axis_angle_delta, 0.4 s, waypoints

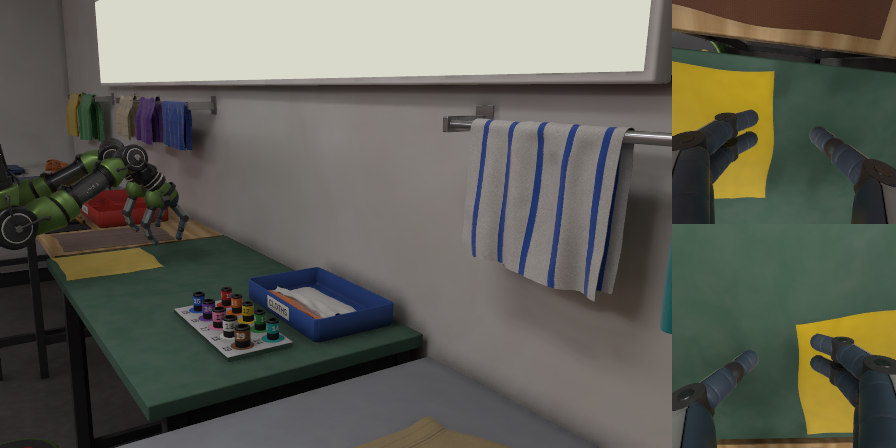R 535 -111 84, 6 0 -100, -100 4 -6, 50, tips 0 -34 145, 12 33 146, -12 33 147. L 534 83 84, 6 0 -100, 100 1 6, 49, tips 0 34 145, 12 -33 147, -12 -33 146. Base. Camera 26 -1784 487, 53 82 -21, 84 -54 0

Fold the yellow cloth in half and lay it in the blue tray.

right position: -9.2 1.8 -2.1; rotation: -0.06 -0.76 0.65 2.1; gripper: 5.0; thumb: 0.0 -0.1 0.0; index: 0.0 0.0 0.0; middle: 0.0 0.0 0.0
left position: -9.2 1.7 -2.1; rotation: -0.06 -0.95 0.32 1.5; gripper: 5.0; thumb: 0.0 0.0 0.0; index: 0.0 0.0 0.0; middle: 0.0 -0.1 0.0
base: 0.0 0.0 0.0
